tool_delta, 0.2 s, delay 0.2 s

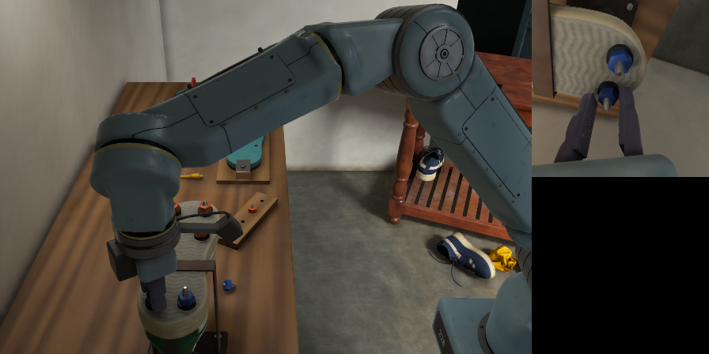R -126 474 454, -1 100 0, 51 1 -86, 26. Camera 681, 0 55 83, 100 -1 0

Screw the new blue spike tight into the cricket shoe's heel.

R509495500499500404500
